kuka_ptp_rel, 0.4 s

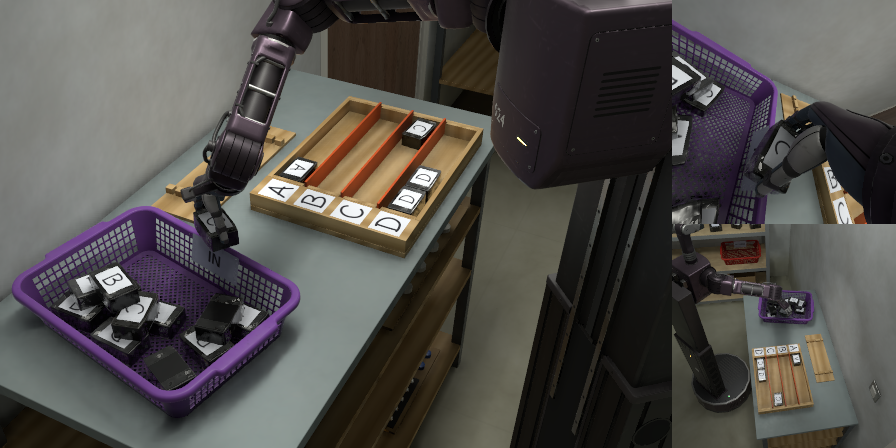R joints 74 50 -118 95 43 -77 141, 459 -328 146, 1 1 -100, 28 -96 -1, 80, tips 13 -10 104, 17 83 106, 3 82 105, -11 82 102, -24 80 90. Torso joints 896. Base. Camera 516 708 924, -20 -77 -61, -97 25 1

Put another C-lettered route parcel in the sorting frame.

PTP_REL {A1 -1.34, A2 13.43, A3 -3.89, A4 9.65, A5 1.21, A6 0.40, A7 13.33}
GRIP(64.8)
